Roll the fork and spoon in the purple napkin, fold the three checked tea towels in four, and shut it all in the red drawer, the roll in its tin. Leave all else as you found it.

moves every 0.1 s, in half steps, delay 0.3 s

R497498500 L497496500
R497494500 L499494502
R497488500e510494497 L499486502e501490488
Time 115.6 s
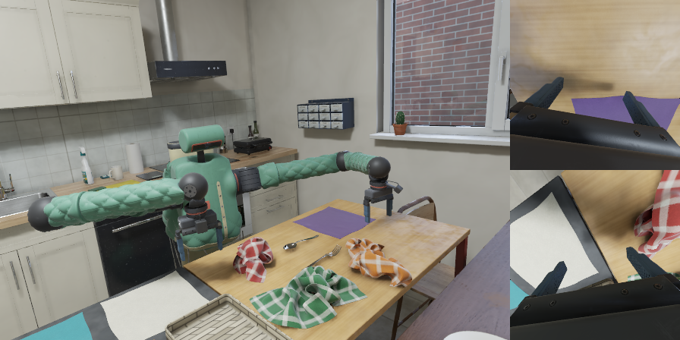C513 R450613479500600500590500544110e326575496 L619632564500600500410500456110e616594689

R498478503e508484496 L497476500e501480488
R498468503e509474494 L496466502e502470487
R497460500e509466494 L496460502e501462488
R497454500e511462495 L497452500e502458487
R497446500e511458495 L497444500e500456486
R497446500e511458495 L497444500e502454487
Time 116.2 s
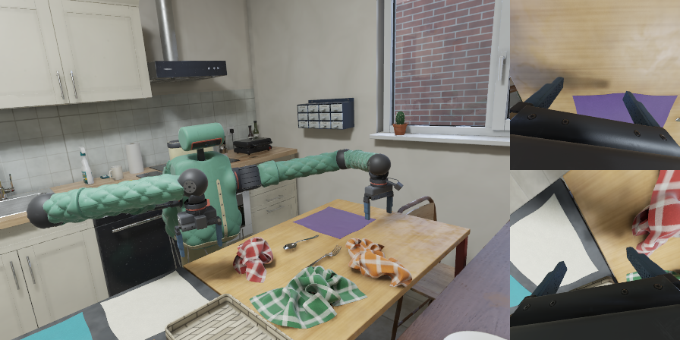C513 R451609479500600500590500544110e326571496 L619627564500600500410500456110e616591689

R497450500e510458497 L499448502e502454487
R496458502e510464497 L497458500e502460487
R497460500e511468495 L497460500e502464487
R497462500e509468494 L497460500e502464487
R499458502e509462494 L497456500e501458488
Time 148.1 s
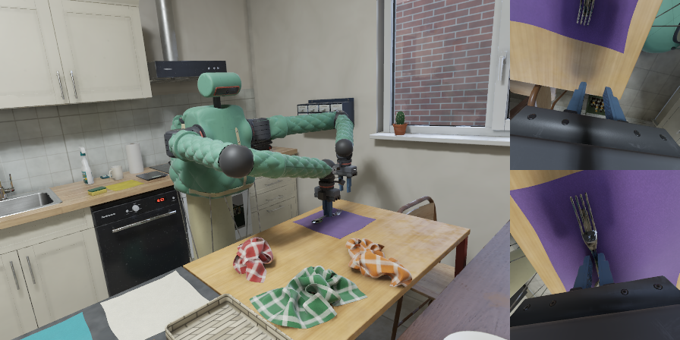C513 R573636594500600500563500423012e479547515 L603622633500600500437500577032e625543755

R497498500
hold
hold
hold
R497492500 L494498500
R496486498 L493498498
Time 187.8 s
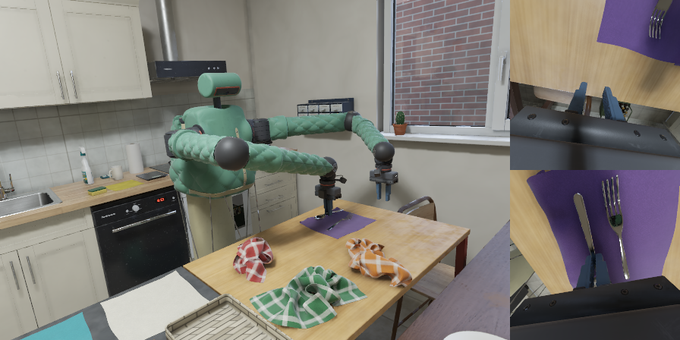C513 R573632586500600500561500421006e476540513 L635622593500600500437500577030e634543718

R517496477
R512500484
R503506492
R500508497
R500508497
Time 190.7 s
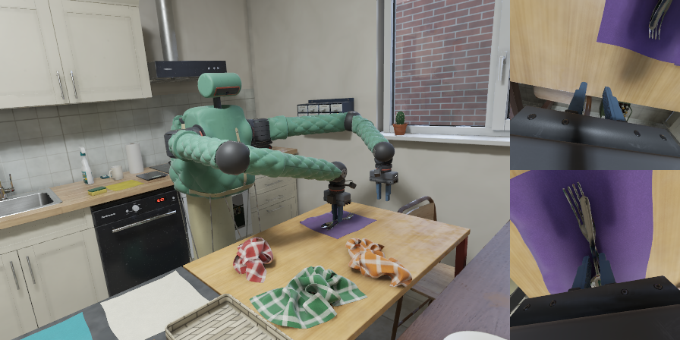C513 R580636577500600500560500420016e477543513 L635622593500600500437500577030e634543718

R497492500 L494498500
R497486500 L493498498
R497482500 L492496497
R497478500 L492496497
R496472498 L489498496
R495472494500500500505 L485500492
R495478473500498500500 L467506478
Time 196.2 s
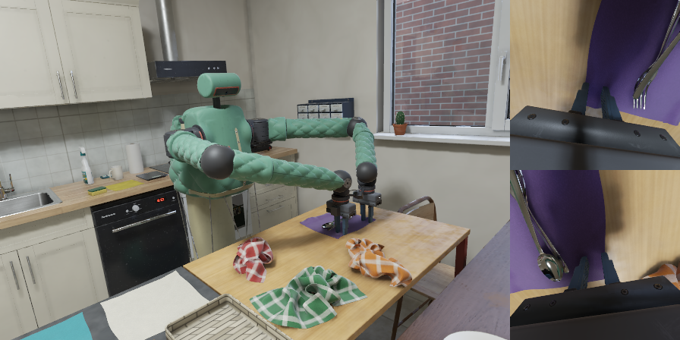C513 R578639552500600500563500422024e465545507 L611639577500600500437500577023e634550697

R494504502501500502496 L495504504500500500496
R493504504 L494504505
R493504504500500500496 L494504505500500500496
hold
R494506502500500500497 L495504504501500502496
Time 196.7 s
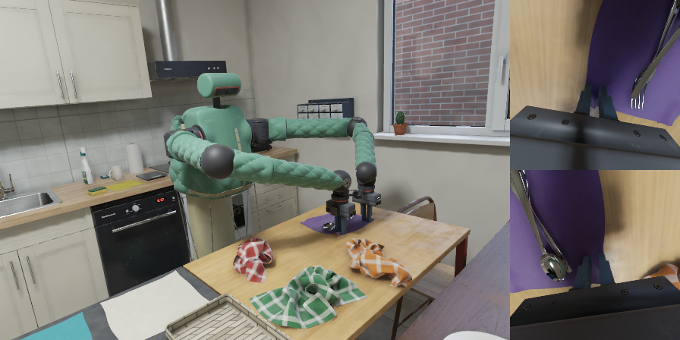C513 R577639553500600500563499422014e466545507 L611639577500600499437500577014e634550698

L495504504
R493504504501500502496 L495504504502500499497
hold
R494506502 L495504504500500500500
R494506502
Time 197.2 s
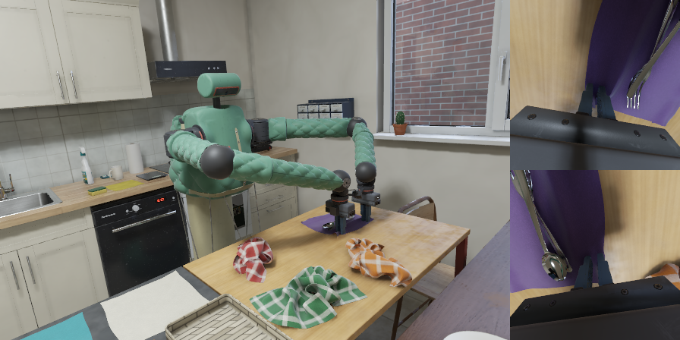C513 R577639553501600500563499422011e465545507 L610639578499600499437500577010e634550698

hold
hold
R493504501
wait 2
R494506502
hold
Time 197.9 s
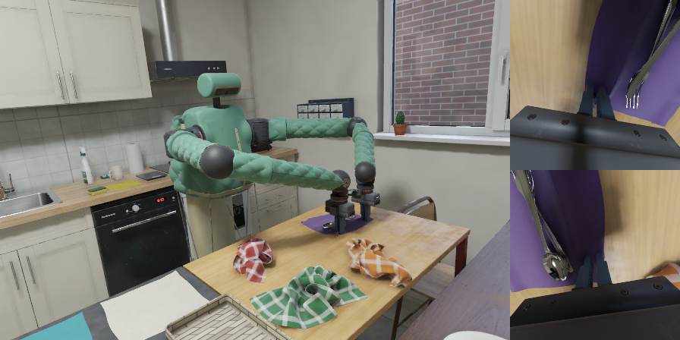C513 R577639554500600500563500422009e465545507 L610639578500600499437500577008e634550698

hold
hold
R494504500
L497506503
hold
R496506501 L497504503
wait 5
R494504500
L497506503
hold
R496506501 L497504503
hold
hold
hold
R494504500
hold
hold
R496506501
hold
hold
hold
hold
R494504500
L497506503
hold
R496506501 L497504503
hold
hold
hold
R494504500
hold
hold
R496506501
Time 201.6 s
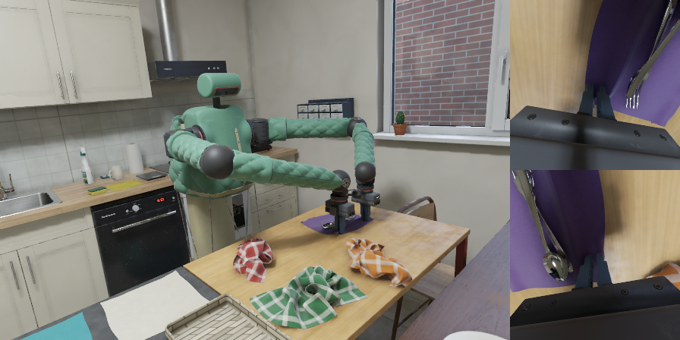C513 R577639554500600500563500422009e465545507 L610639578500600499437500577008e634550698

hold
hold
R496504501
hold
hold
R494506500
hold
hold
R496504501
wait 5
R497498500500500500500 L497496500
hold
hold
R496498501
R497496500 L497496500
hold
L496498501500500500495
hold
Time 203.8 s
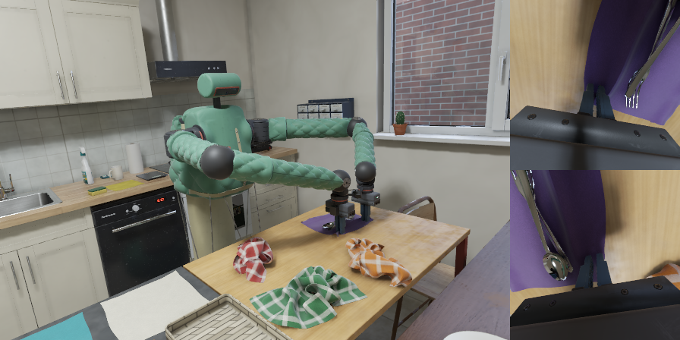C513 R577639554500600500563500422008e465545507 L610639578500600500437500577007e634550698

hold
hold
R497500503500500500505 L498498501500500500507
hold
hold
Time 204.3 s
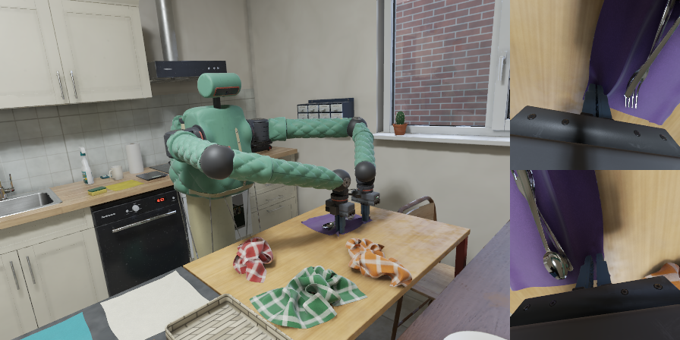C513 R577638553500600500563500422007e465544507 L610638578499600500437500577001e634550698

R497500500500500500497
R497498500
R497498500499500498497
R497498500499500498497
hold
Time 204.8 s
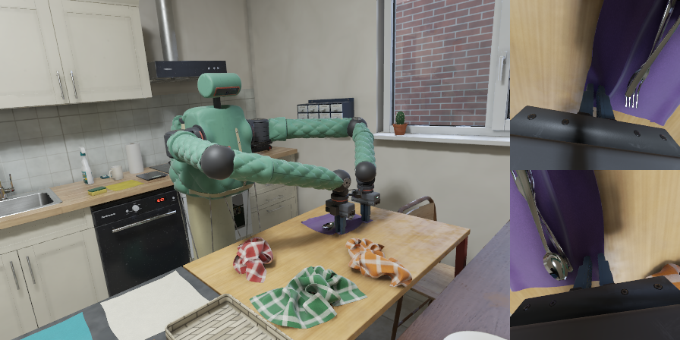C513 R577639554500600500563500422013e465545507 L610639578499600500436500577007e634550699

hold
hold
hold
hold
L497496500500500500495
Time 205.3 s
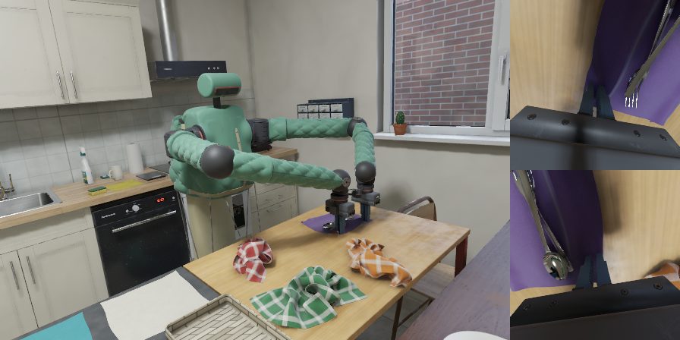C513 R577638553500600500563500422007e465544507 L610639578499600499436500577007e634550699

hold
hold
hold
hold
hold
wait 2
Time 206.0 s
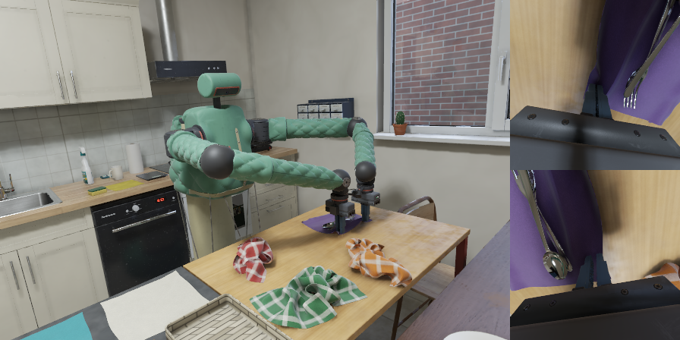C513 R577638553500600500563499422007e465544507 L610639578499600499436500577002e634550699

hold
hold
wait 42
R494504502 L497502503500500497500
R493506504 L497506503
R493504504499500498500 L498504504499500498500
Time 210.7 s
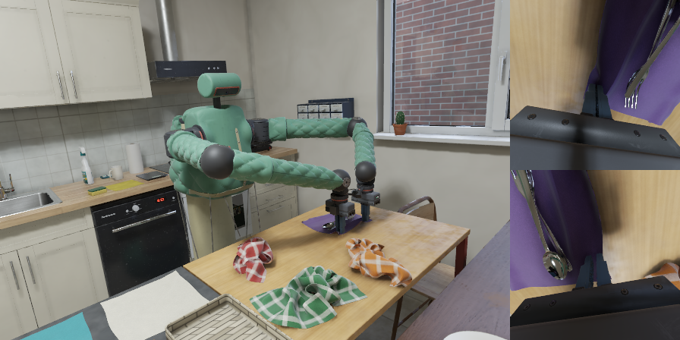C513 R577638553500600500563500422007e465544507 L610639578499600499436500577002e634550699

R494502502 L497502505499500498500
R496500501497500500500 L495500504497500497500
R496496501496500498500 L497498503499500496500
R494494502 L497494503499500496500
R493494501497500497500 L495492504497500497500
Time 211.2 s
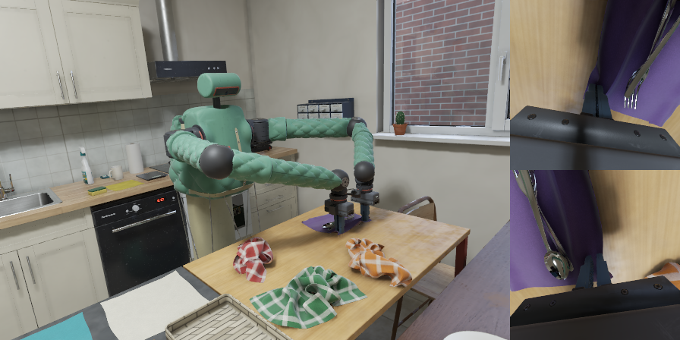C513 R576639554501600499563498422008e465544507 L610639579501600498437502577002e634550699

R493492501496500495500 L495490504496502495500
R494492502 L495490504496502495500
R496492501496500498495 L497490503497500497500
R496494501 L496492501
R497494503499500498500 L496494501499500498500
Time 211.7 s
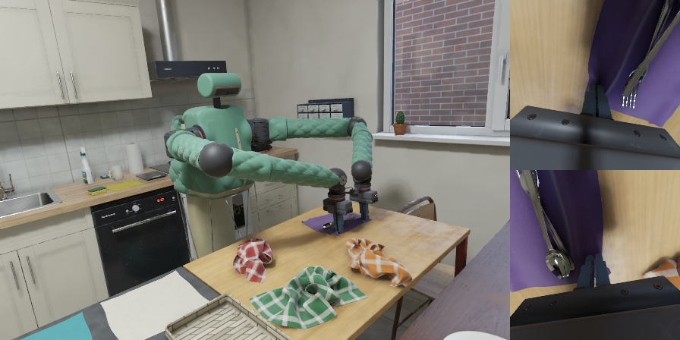C513 R576637554504600496563494423005e464543506 L610638579504600495437507578002e634549701

R497496500499500498500 L496496501497500497500
R497496500
hold
hold
hold
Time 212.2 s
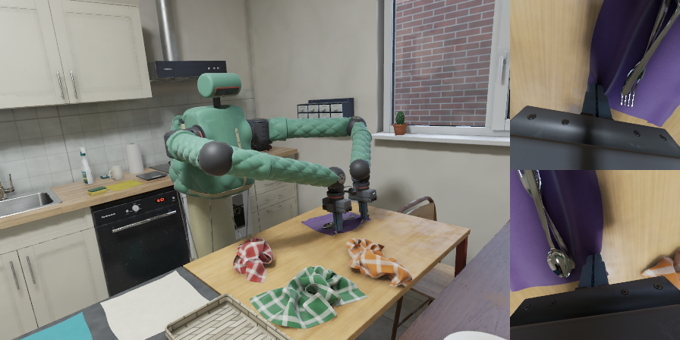C513 R576636554505600494563492423002e464541506 L609637579506600493437509577002e634549702

R496494501499500498500 L498494501499500498500
R494492502497500497500 L497490503497500497500
R495490504496500495500 L495488504496500495500
R495488504493500495500 L493488504496500495500
R494484505492500494500 L491486505493500495500
R492482507491500492500 L492484507491500492500
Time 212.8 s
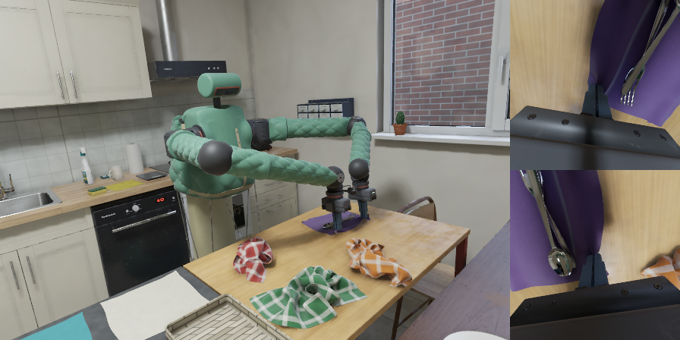C513 R575636555506599492563490423002e464541506 L609636580507599492437511577002e634549703

R492480507489500491500 L494482508491500492500
R492482507489500491500 L491482508491500492500
R491484508491500492500 L491484508491500492500
R491488511491500492500 L489488509491500492500
R491490511491500492500 L489490509491500492500
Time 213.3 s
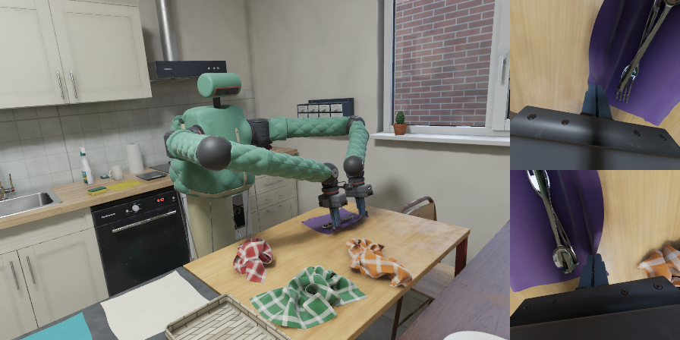C513 R574633556512598485562481424002e463537506 L608633581512598486438519576002e634548708

R488492511493500492500 L489492509491500492500e499502508
R488490511493500492500 L489490509492500494500e501496510
R488490511491500492500e511492506 L489488509491500492500
R488490511491500492500 L491488511491500492500
R489488512491500492500 L491490514491500492500
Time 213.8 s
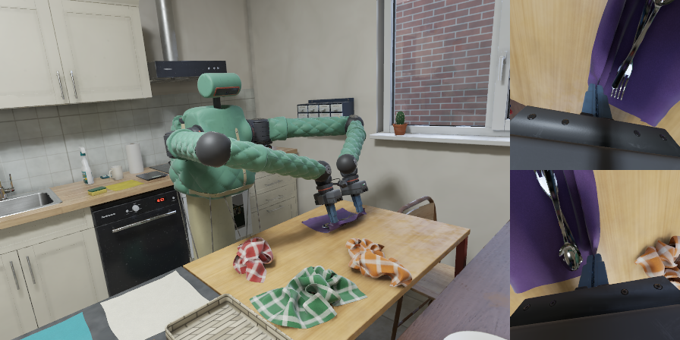C513 R572630559520595477560469426002e462534506 L606630584520595476440531574002e634548713

R488496511491500492500 L489496512492500491500
R488498511489500491500 L488496511492500491500
R488500511489500491500 L488496511491500492500
R489500512491500492500 L489496512489500491500
R489498512491500492500 L489498512489500491500
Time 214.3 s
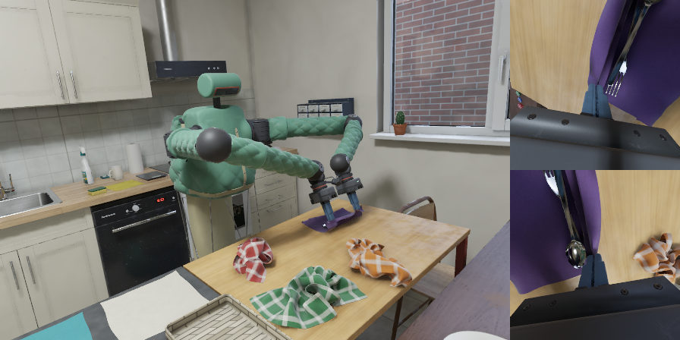C513 R570628562526591468558459430002e463531507 L604629587526591468442541571002e634548718

R488500511489500491500 L489498512489500491500
R486500512489500491500 L489496512491500492500
R488500511491500492500 L488496511491500492500
R489502512491500492500 L488500511489500491500
R489504512489500491500 L488502511489500491500
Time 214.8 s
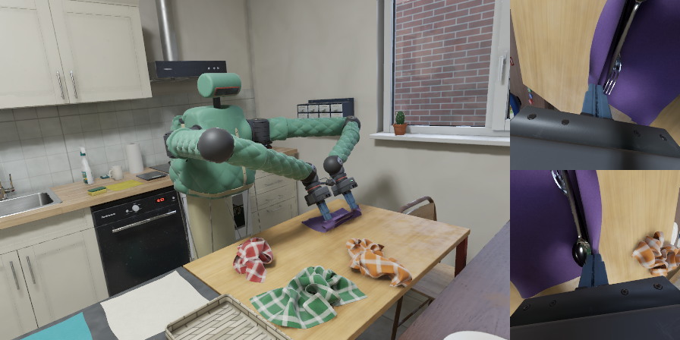C513 R568629565533585460554448434002e465531507 L602629590533585460446552566002e633550723

R489504509488502492500e518508508 L491502511489500491500
R488504511488502492500e522506510 L489502509489500491500
R489502509489500491500e519506510 L489502509489500491500
R489502509489500491500e518510508 L489500509489500491500
R488506508491500492500 L489506509492500491500
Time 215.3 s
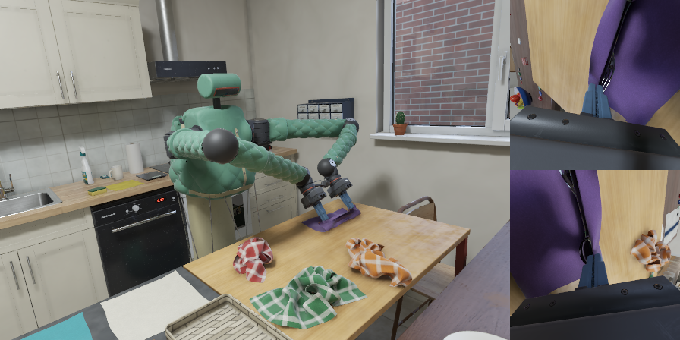C513 R565630568539578452550438439002e468532509 L599630593539578452450562561002e632553728

R491502508493500492500 L492502507493500492500
R492504507493500492500 L493504504493500495500
R494504505493500495500 L494504505493500495500
R492504507493500495500 L494504505495500494500
R492504507493500495500 L494504505495500494500
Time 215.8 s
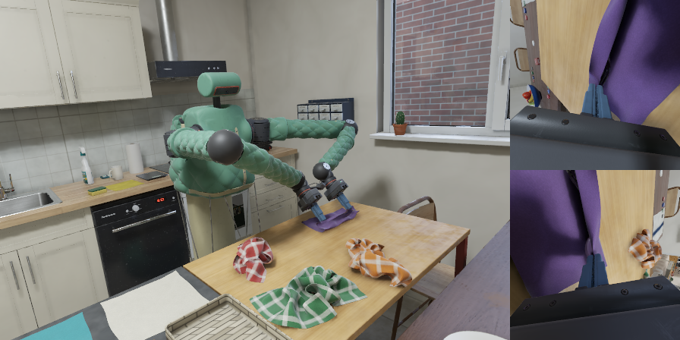C513 R563632570545571446545430445002e471534511 L598631595545571446455570555002e631556730

R492504507493500495500 L493504504493500495500
R494502505496500495500 L494504502495500497500
R494502502497500497500 L497502503497500497500
R496500501497500497500 L497500503497500497500
R496498501
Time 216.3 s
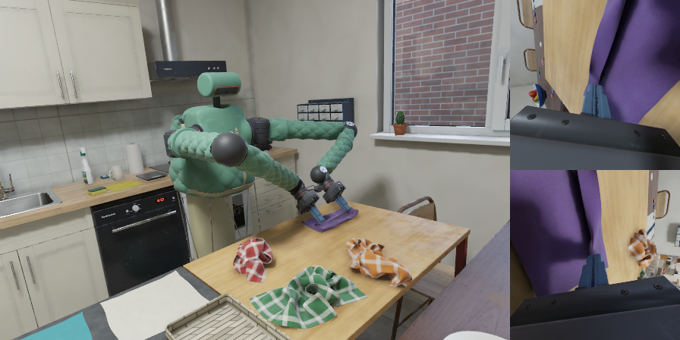C513 R562634572547566442542425449002e474536512 L597633596547566442458575551002e631559731

hold
hold
hold
hold
L496496501500500500510
L494496502
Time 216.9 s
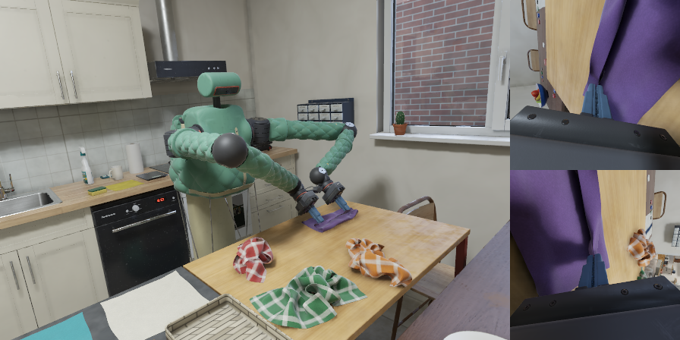C513 R562634572549564441541423450002e475537512 L597633596548564441459577550002e631560732

L494498502
L494496502
L492492507
L489488509502500499503
L488488511
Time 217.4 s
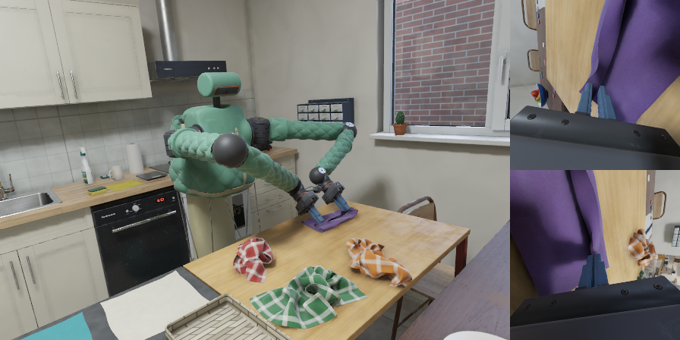C513 R562634572549564441541423450002e475537512 L596633596548564441459577550012e630560732

L486488512
L488488513
L489488512501500502506
L489486512509498508500
L488482513519498515504
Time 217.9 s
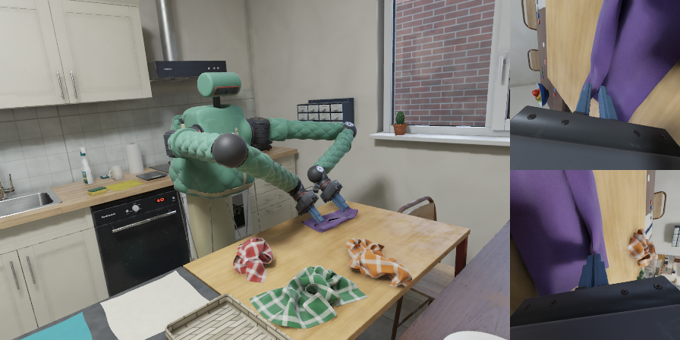C513 R562634572549564441541423450002e475537512 L594631599548565441460576550015e630559734

R497498500 L488480513523500520500
L486480515524500521505
L486478515524500521500
L488480513524500519500e507468486
L492486509515500511500e504482489
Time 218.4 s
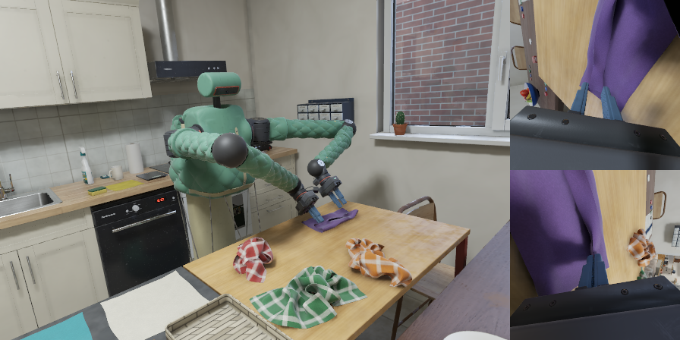C513 R562634572549564441541423450002e475537512 L592628602542575449452566558025e630555735

Le503494497
hold
hold
hold
hold
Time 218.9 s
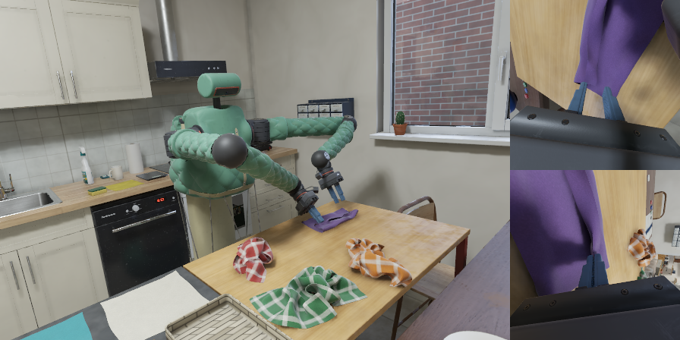C513 R562634572549564441541423450002e475538512 L590625605532587462445550567030e631550734

R496498501500500500510
hold
R495496504
R495494504500500500508
R492492507e507494505
R491490508e507492505
R489488509e504502505
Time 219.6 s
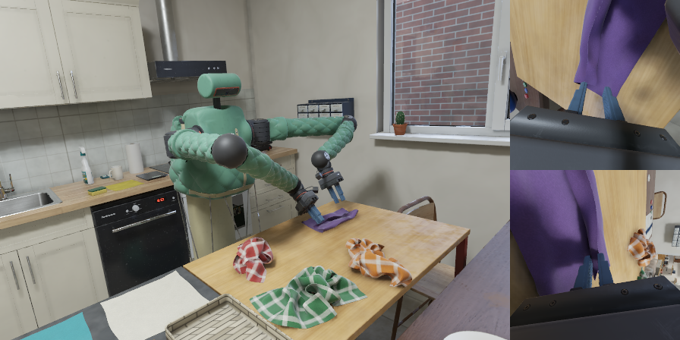C513 R562634572548564441541424450012e475538512 L590625605532587462445550567030e631550734

R488488511500500500503e503506503
R488488511e503504503
R489486509501500502506e503500503 L497496500500500500504
R494488505509500508500e490498495 L497498497504500505500
R500484500518500514506e479488489 L500494494509500508507
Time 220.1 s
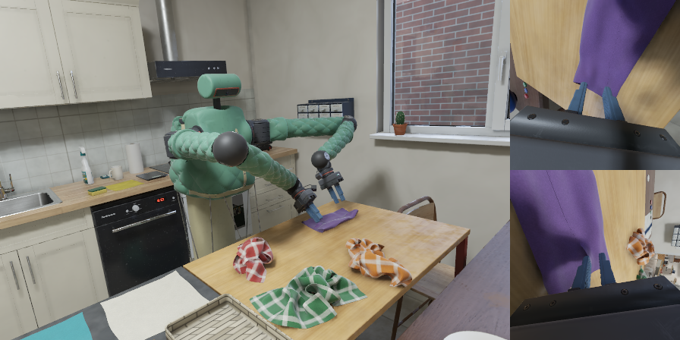C513 R560632574548564441541424450016e475536513 L590625605532587462445550567030e631550734

R500486497521500518500 L501496492511500509500
R500484497523500520506 L501496492511502509503
R500482500523500517500 L500496494509500508500
R500482500523500517506 L500496494511500506504
R500482500523500517500 L500494494512500508500
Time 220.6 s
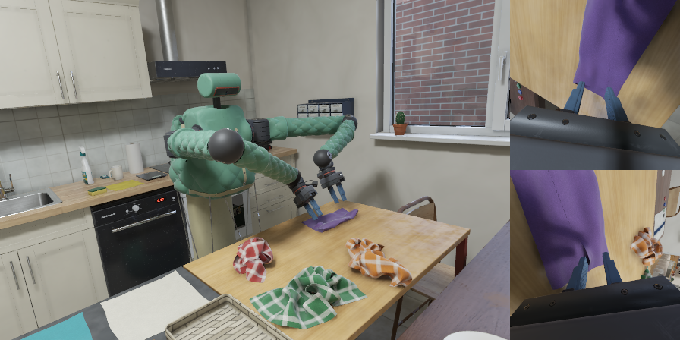C513 R559630575543573446546431444028e471533511 L591624604528589466443545569038e632548731

R502484499524500519506 L503494492512500511505
R508490493527500522500 L507496486515500514500
R511496488528500523506 L510500481520500517505
R514498482528500523500 L511500477524500519500
R513498481528500523506e499518498 L511498477524500519504
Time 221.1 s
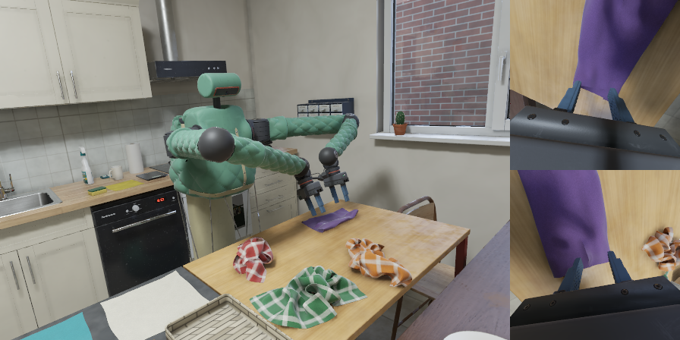C513 R560625575528590466557456430046e464531507 L592624602520595476440531574050e632546727

R512498484530500525500e502524499 L511496477523500520500
R512496487530500525506 L511496479521500518505
R512494487530500525500 L511496479523500517500
R511494485528500523500 L511496479523500517500
R508496491518500514500 L504496486513500512500e501498456
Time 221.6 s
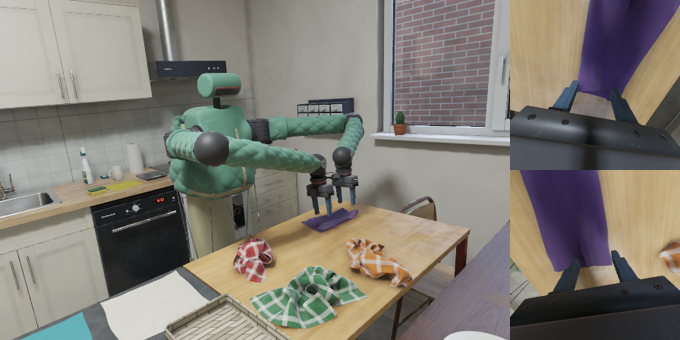C513 R564625570506599492563490423058e461534505 L595625596503600496437505577059e634545715

L499496496e500498479
R497494503
hold
hold
hold
